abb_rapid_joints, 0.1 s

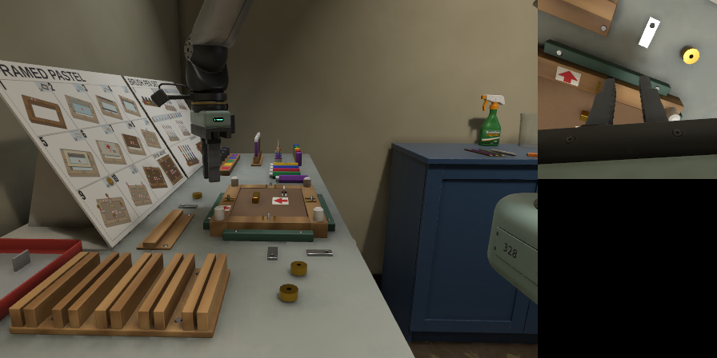R joints 19 46 -23 90 22 50 104, 517 -324 71, 0 1 -100, 45 -89 -1, 25. Torso joints 513. Base. Camera 392 326 219, 2 -97 -23, -100 -2 0
MoveAbsJ [18.5,45.8,-23.1,89.5,21.9,49.6,103.5], vmax, fine, tool0;
g_MoveTo 25.1;
Set_torso [513.2];
Set_base [0.0,0.0,0.0];

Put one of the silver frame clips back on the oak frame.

MoveAbsJ [15.9,50.1,-27.2,83.7,26.2,52.6,121.8], vmax, fine, tool0;
